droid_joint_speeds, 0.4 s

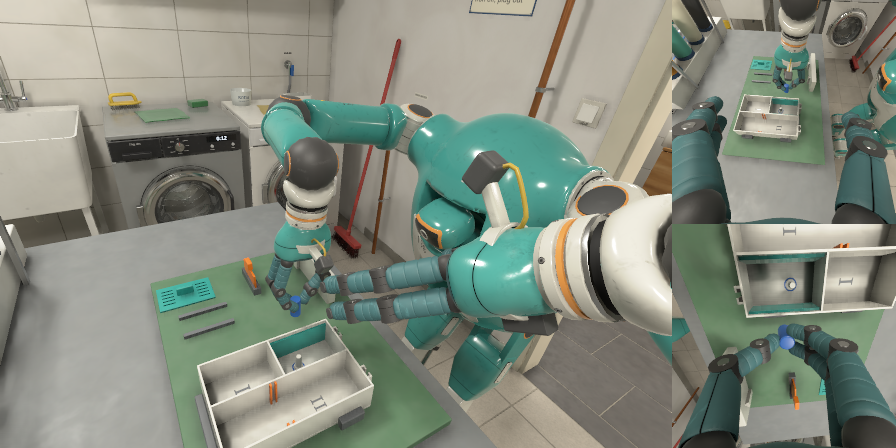R joints 113 34 -73 88 -87 92 -102, 491 25 123, 7 0 -100, 100 1 7, 7, tips 0 -12 145, 12 11 146, -12 12 146. L joints 70 70 -3 90 -57 97 -131, 482 241 324, 8 -80 -59, -100 -6 -4, 126, tips 0 75 145, 12 -74 147, -12 -74 147. Torso joints 436. Base. Camera 686 441 537, -46 -73 -50, -87 49 7

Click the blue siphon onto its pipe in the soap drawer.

[0.00, -0.40, -0.08, -0.47, -0.10, -0.10, -0.09, 1.00, 0.000, 0.000, 0.000, 0.000, 0.000, 0.000, 0.000, 0.000, 0.000, 0.00, 0.00, 0.00, 0.00, 0.00, 0.00, 0.00, 0.00, 0.000, 0.000, 0.000, 0.000, 0.000, 0.000, 0.000, 0.000, 0.000, 0.000, 0.000, 0.000, 0.000]
